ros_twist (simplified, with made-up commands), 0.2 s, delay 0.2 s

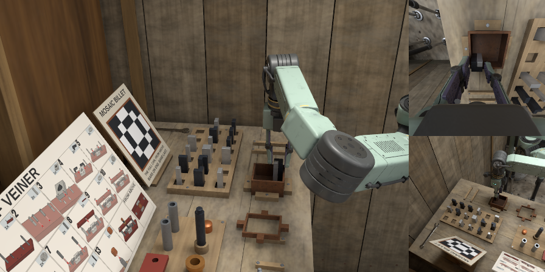R 543 -80 82, -1 0 -100, 100 -1 -1, 31. Base. Camera 541 889 675, 18 -86 -48, -98 -18 -4

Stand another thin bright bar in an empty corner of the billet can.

twist: {linear: {x: 0.066, y: -0.038, z: 0.048}, angular: {x: 0.00, y: 0.00, z: 0.00}}
gripper: {position: 0.024}
cmd_vel: {linear: {x: 0.000, y: 0.000}, angular: {z: 0.00}}
